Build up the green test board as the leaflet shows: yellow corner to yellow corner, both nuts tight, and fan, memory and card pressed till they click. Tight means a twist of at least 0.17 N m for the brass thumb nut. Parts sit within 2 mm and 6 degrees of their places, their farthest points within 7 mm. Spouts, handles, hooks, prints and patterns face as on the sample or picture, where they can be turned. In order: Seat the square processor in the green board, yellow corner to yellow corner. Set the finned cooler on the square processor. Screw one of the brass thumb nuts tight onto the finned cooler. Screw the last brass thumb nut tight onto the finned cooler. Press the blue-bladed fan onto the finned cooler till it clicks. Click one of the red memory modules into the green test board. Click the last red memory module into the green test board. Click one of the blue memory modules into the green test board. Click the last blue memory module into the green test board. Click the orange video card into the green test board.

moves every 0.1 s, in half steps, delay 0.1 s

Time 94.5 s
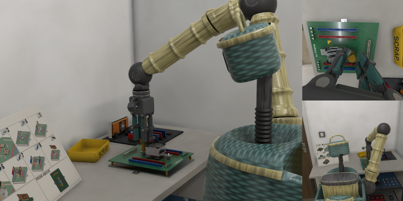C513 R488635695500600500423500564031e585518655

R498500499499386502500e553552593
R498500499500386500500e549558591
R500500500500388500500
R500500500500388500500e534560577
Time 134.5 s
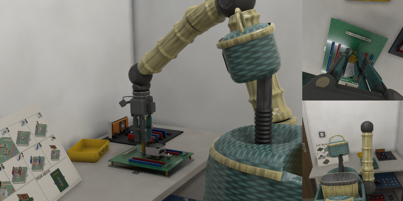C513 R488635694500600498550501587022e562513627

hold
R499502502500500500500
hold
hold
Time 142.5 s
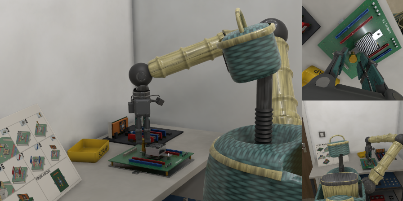C513 R489635695500600500519500402037e605546694

R501500498498390499500e509554545
R500500500500392500500
R500500500499392502500
R499500497499392502500e504546533
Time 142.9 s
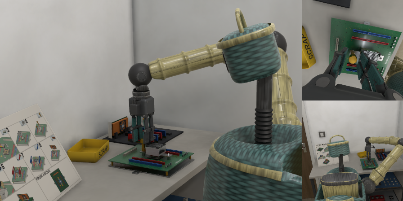C513 R489635695500600500586500449037e607558704

R500500500500392500500
R500502500500392500500
R499500497500392500500e499538524
R499498497500394500500
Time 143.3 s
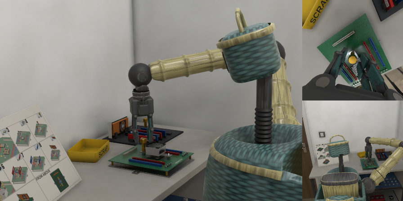C513 R489636695500600500596500528037e607566710

R500500500500396500500
R500500500500398500500e500532518
R500498500500400500500
R500500500500404500500
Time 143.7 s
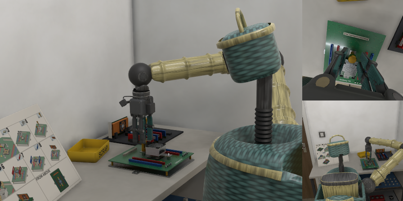C513 R489635695500600500547500588037e607574714

R499500497500422500500
R499500497500458500500
hold
hold
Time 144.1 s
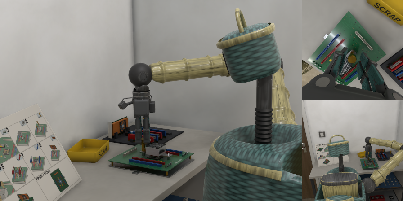C513 R489635695500600501503499600037e607577716

R501500498500500500482
hold
hold
hold
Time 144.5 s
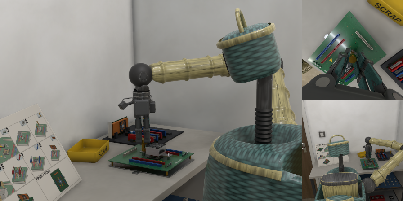C513 R489636694500600500503500600022e607577716

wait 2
R498500499500538500500e500498500
R498500499500576500500
R498502499500594500500
R498502499500600500500
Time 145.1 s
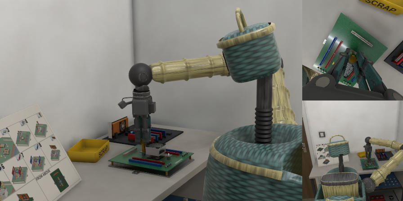C513 R489636694500600500531500595022e607576716

R498502499500602500500e503476486
R498502499500604500500
R498502499500604500500
R498502499500604500500e499466479
